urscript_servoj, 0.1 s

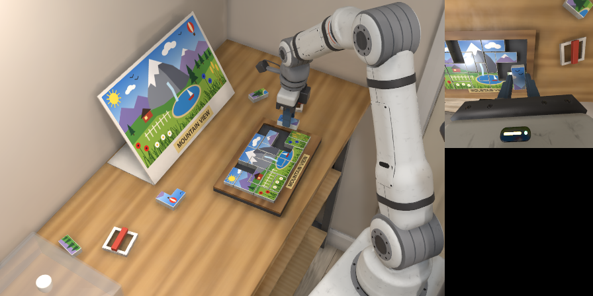R joints 27 25 110 0 44 -45, 499 -220 92, 1 -1 -100, 31 -95 1, 26. Torso joints 493. Base. Camera -88 724 1136, 45 -52 -73, -75 -66 0
servoj([0.4632, 0.4297, 1.9282, -0.0023, 0.7750, -0.7787])
rq_move(194)
set_torso([0.493])
set_base([0.000, 0.000, 0.0000])

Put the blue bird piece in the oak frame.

servoj([0.3572, 0.3960, 1.9858, 0.0014, 0.7604, -0.6491])
rq_move(207)
set_base([0.000, 0.000, -0.0002])
